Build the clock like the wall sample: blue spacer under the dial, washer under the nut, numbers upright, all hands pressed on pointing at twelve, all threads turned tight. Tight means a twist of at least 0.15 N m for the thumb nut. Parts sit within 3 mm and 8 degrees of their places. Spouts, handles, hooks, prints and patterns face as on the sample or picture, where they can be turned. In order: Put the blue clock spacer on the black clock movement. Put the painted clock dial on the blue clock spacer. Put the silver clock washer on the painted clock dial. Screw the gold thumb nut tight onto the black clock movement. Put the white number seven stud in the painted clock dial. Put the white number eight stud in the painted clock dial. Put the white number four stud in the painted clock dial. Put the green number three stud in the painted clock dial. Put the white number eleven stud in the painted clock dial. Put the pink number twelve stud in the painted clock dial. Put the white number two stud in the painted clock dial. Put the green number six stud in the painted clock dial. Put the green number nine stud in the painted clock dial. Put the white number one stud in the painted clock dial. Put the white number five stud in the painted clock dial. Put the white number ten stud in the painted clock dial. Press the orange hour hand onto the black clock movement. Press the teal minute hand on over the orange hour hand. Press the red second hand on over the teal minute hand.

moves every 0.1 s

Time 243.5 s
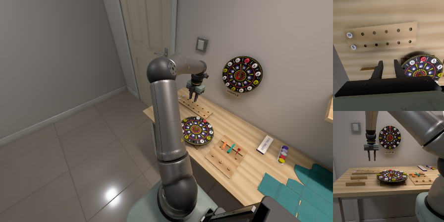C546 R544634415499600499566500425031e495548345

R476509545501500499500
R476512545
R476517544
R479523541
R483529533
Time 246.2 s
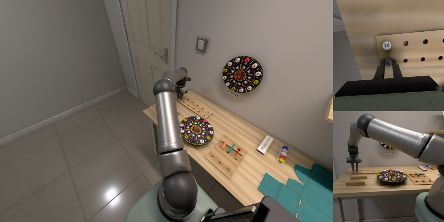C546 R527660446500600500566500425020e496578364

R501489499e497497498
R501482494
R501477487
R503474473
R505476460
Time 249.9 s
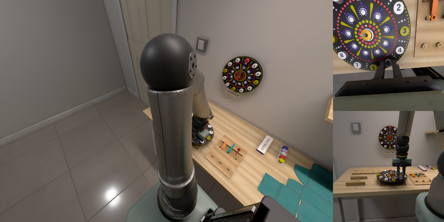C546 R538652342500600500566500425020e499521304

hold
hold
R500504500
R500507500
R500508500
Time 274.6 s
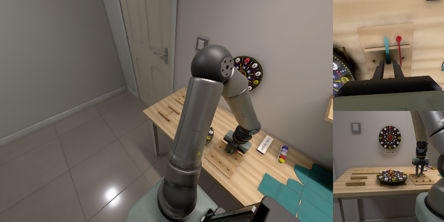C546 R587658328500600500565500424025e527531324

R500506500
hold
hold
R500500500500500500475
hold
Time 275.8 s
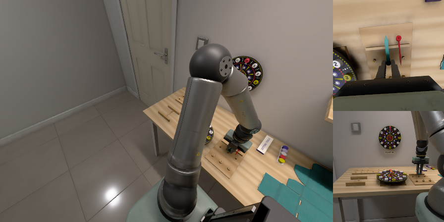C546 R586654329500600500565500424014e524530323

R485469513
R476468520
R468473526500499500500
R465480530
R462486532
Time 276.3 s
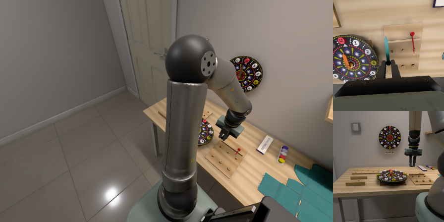C546 R572639341500600500566500425014e509523311

R461491533
R461496534e479501500
R461500533e478504506
R464506530
R470510525
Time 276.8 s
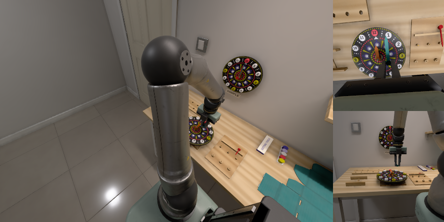C546 R552638359500600500566499425014e497524312

R480511517
R490510509
R497508503
R499506501
hold
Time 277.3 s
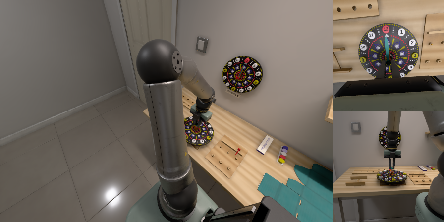C546 R546643364500600500566500425014e495526316

hold
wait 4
R500500499
R500501499
R500503500
R500504500
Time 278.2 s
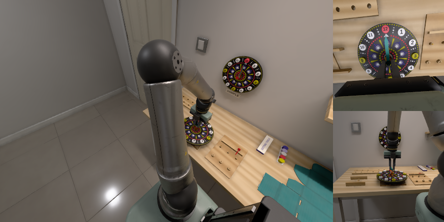C546 R546644364500600500566500425014e495526317

R500504500
hold
R500502500
hold
hold
R499501500500499501500
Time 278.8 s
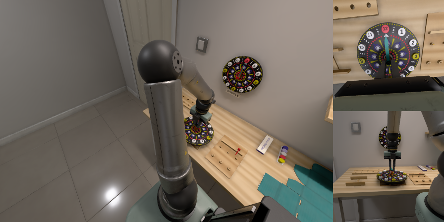C546 R546645364500600500566500425014e495527318

hold
R500502500500500501500
R500504500
hold
hold
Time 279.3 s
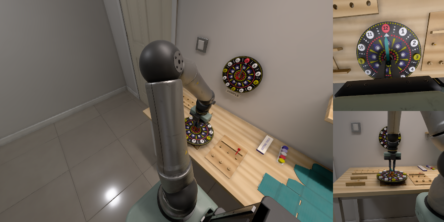C546 R545646364499600500567501425014e496527319

hold
R500504500500500499500
R500507500
R500508500500500499500
R500508500
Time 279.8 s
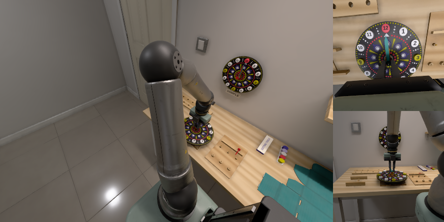C546 R546647364500600500567500426014e495528320

hold
hold
hold
R500503500
R500499500
R500497500
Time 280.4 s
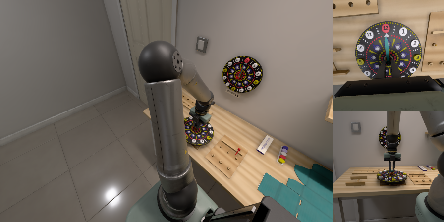C546 R545647364500600500567500426014e495528319

hold
R500497500
hold
hold
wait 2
R500501500
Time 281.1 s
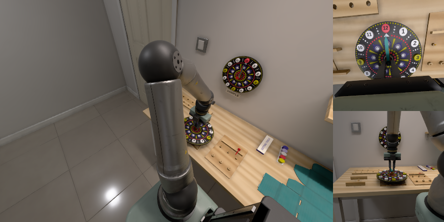C546 R545647364500600500567500426014e495527319

R500503500500500500511
hold
hold
hold
R500499500
R500495500
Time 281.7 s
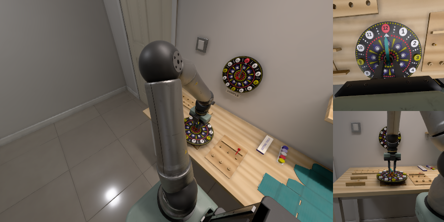C546 R545647364500600500567500426025e495528319

R501491499500501500500
R504486498499506501500
R508484496499512501500
R513485494498519501500
R516488493497524502500
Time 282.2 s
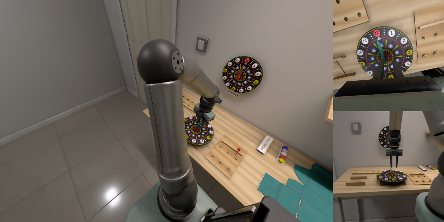C546 R550639361498600498548499412025e495526316

R518491492497526502500e498507512
R518493491497527502500
R517494492496527502500
R519496492496526501500
R519497492496526500500
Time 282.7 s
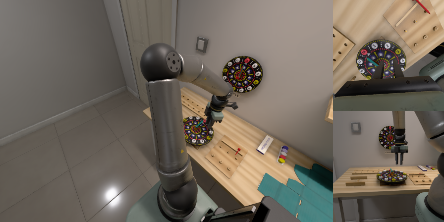C546 R560636357493600494499494400025e495530324

R518497492495527501500
R518498492495527501500
R518499491495526500500
R517499491495526500500
R518499492495526500500e507517522
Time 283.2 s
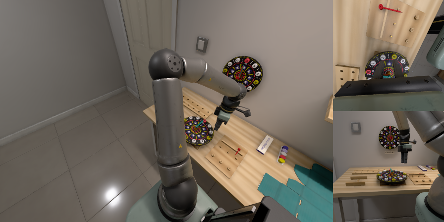C546 R570634352487599489450484415025e498537334

R519500492494526499500
R518501491494526499500
R518501491494526499500
R518501492493526499500
R518502492493526499500
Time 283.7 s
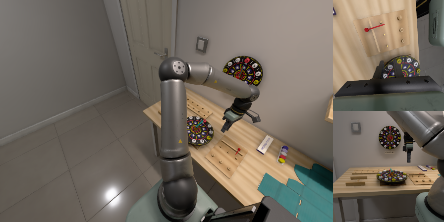C546 R580635347482597485415477453025e505547346

R518503492493526498500
R518503491493525498500
R518503492492525498500
R519504492492526497500e518524517
R518505492492525497500
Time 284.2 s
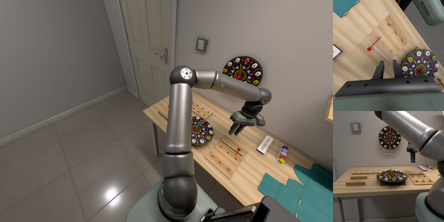C546 R590637342477596481403478503025e514558354

R518506491492525497500
R518507491491525497500
R518508492491525497500
R518509492491525497500
R518512491491525496500e522526508
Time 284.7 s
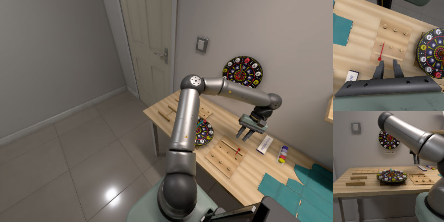C546 R600641337472593477415488552025e526570360

R518515492491524496500e521529508
R515519493492521496500
R513521494493517497500
R508519496495511498500
R503515498498505499500
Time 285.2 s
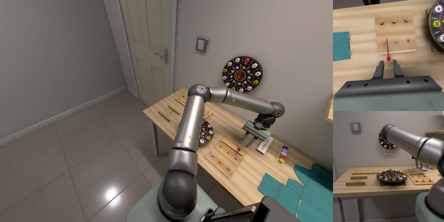C546 R607651334469591474436500577025e536584363

R500509500
R500505500
R500503500
hold
hold
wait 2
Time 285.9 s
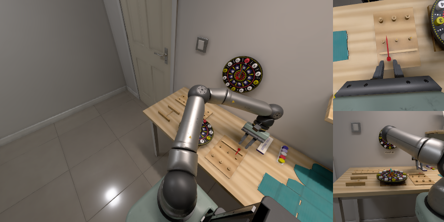C546 R607654334469592474436500577025e537585363

R498504499
R497509498500499499500
R496512498
R495513497
R496512497501500500500
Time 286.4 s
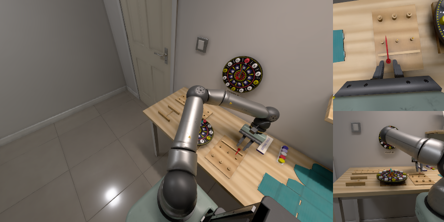C546 R605658333470592474435501576025e535587364

R498509498
R499505499
R499502499500500500475
hold
hold
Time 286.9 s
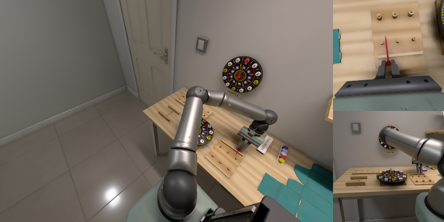C546 R604661332470592475435500576014e535587364

hold
R500499500
R500495500
R500490500500499500500
R498482501501497500500e495492499
R495476503502494501500
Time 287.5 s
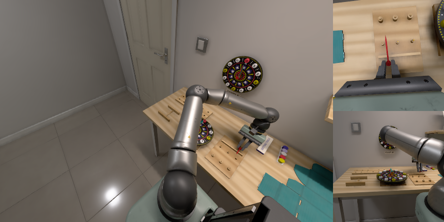C546 R604656332471592475434499575014e534585364

R490473505505487503500
R486474507508480504500
R484478509509476504500
R483483509509475504500e477475493
R483487509509475503500e478478493
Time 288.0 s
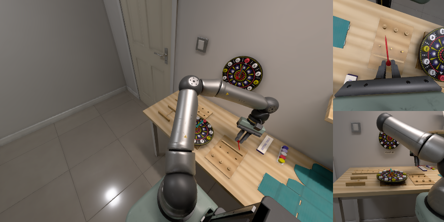C546 R597644336473594477414487549014e524571361

R483489509509475503500
R482490509508475503500
R482492509508475503500
R483493509508475503500
R483494509508475503500
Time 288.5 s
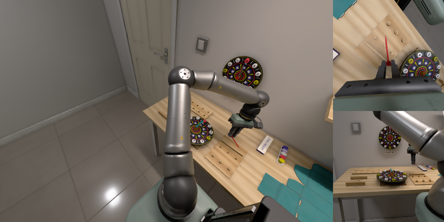C546 R587639342479596482403478495014e512557354

R483495509507474502500e482482486
R483495509507474502500e482483486
R483495509507474502500
R482496509507474502500
R482497509506474501500
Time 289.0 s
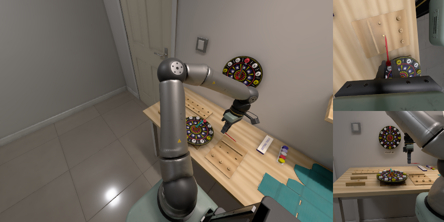C546 R577636347484598486419479445014e503546345

R483498509506474501500
R483498509506474501500
R483498509506474501500
R482499509505474501500e490486482
R483500509505474500500e490488482
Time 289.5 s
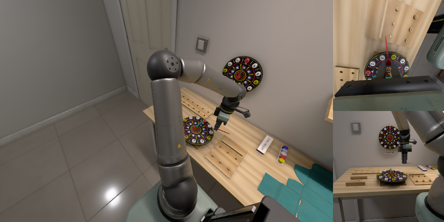C546 R567635352488599490457486411014e496537335

R483500509505474500500e492487480
R483500509505474500500
R483501509505474499500
R482502509504474499500
R483502509504473499500
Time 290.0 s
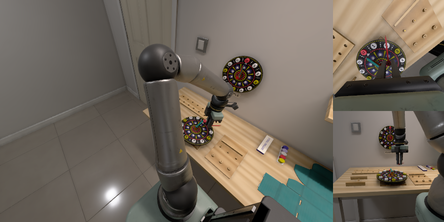C546 R558635357494600494506495400014e493530323

R483503509503473499500
R483504508503473499500
R483506509503474498500
R484508509503476498500
R486509507502479498500e498498496
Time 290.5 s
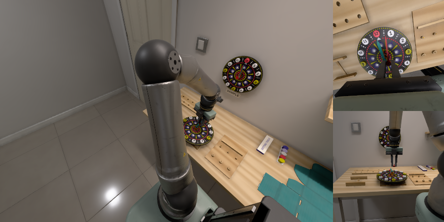C546 R548638362499600499554499416014e494526316

R491509505501486499500e498500501
R494509503501492500500e500501503
R498507501
R500505500
hold
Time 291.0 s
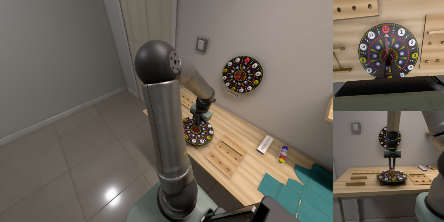C546 R546643364500600500566500425014e493527317

hold
hold
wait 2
R500501500
R500503500500499500500
R500504500
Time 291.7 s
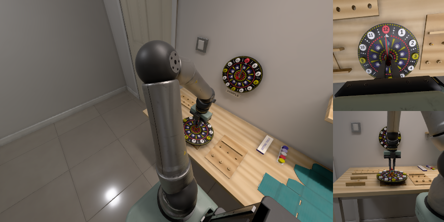C546 R546644364500600500567500426014e494527318

R500504500
hold
R500501499
hold
R500500500
hold
R500502500
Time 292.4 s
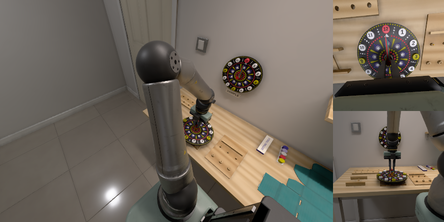C546 R546645364500600500567500426014e494527318

R500505500
R500506500
R500507500
hold
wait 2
R500503500
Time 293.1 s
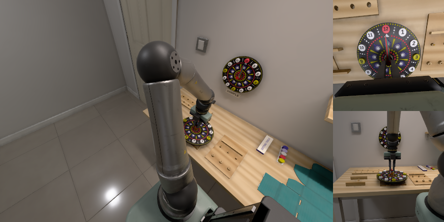C546 R546645364500600500567500425014e494528319

R500499500
R500497500
R500496500
hold
hold
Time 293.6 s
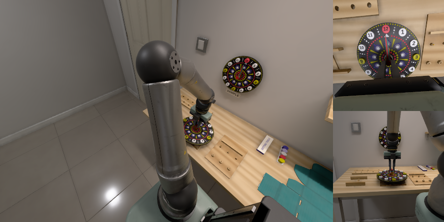C546 R546644364500600500567500426014e494527318

hold
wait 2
R500501500
R500503500500500500511
hold
hold
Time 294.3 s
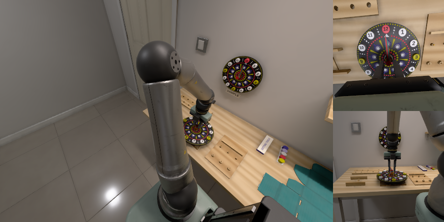C546 R546645364500600500567500425025e494528319

hold
hold
R500496500
R500490499
R498481498
R496473497
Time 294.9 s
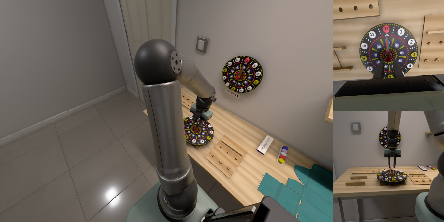C546 R545639363500600500567500425025e494526315

R492466493
R488463489e506484455
R488469489e511487458
R490476491e527488459
R492482493e549490459
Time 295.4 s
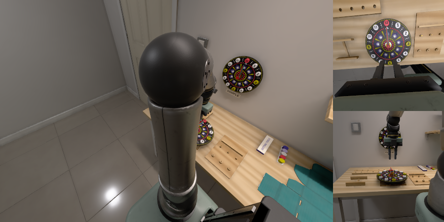C546 R540622358500600500567500426025e501518292

R494488494499500500500e560495464
R496491496e552501473
R499493499
R500497500501500500500
hold
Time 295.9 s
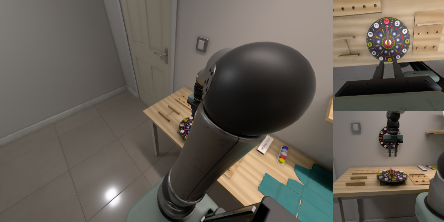C546 R538618357500600500567500426025e521517279

hold
hold
hold
hold
hold
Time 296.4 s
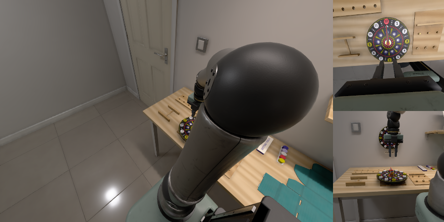C546 R538618357500600500567500426025e522517279

hold
hold
hold
hold
hold
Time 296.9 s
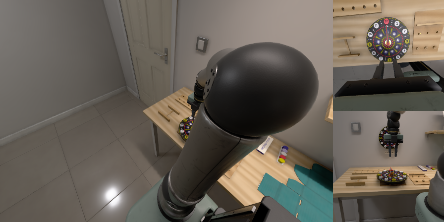C546 R538618357500600500567500426025e522517279

done
